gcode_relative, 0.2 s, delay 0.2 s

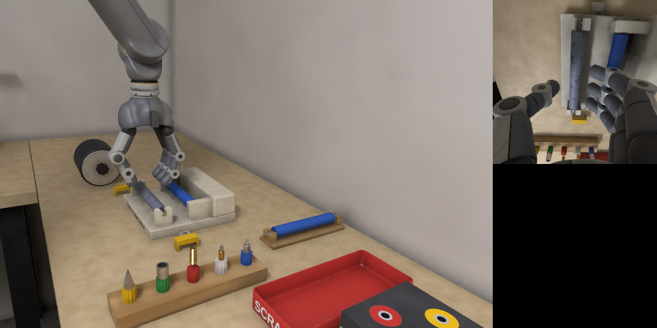R 549 -224 904, 0 0 -100, 58 -82 0, 44, tips 0 -37 176, 30 30 178, 0 30 178, -30 30 178. Base. Camera -195 -474 1175, 95 4 -30, 6 -100 5

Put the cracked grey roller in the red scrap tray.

G91 G1 X0.4 Y0.2 Z-21.3 A0.0 B0.0 C0.0 S38.1
M100 (thumb) 0.0 -2.5 1.4
M100 (index) 0.0 2.6 0.9
M100 (middle) 0.0 2.6 0.9
M100 (ring) 0.0 2.6 0.9
